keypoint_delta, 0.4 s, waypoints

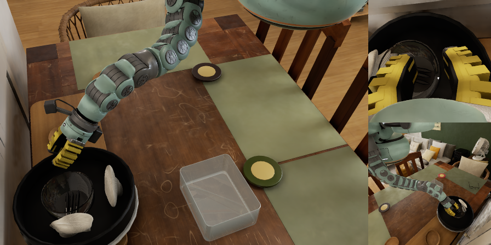R -300 692 575, -61 67 -42, -47 12 87, 32. Camera 871, 0 71 70, 100 -1 0

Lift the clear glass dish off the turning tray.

R507532495497505506500507517
